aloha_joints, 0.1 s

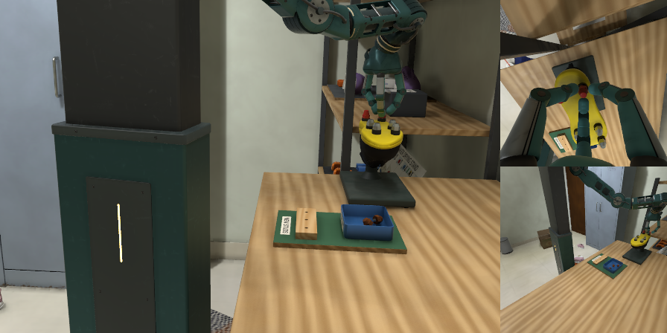R joints 50 48 50 40 -102 79, 487 -367 1015, 8 -7 -99, -55 -83 1, 19, tips 0 -18 152, 16 9 152, -15 9 152. Torso joints 814. Base. Camera -880 -432 1207, 93 28 -25, 29 -96 1
[0.865, 0.831, 0.876, 0.699, -1.777, 1.377, 0.13, 0.000, -0.018, 0.152, 0.016, 0.009, 0.152, -0.015, 0.009, 0.152, 0.814, 0.000, 0.000, 0.000]

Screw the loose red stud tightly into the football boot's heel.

[0.864, 0.824, 0.887, 0.696, -1.771, 1.391, 0.07, 0.000, -0.014, 0.152, 0.013, 0.007, 0.152, -0.011, 0.007, 0.152, 0.814, 0.000, 0.000, 0.000]
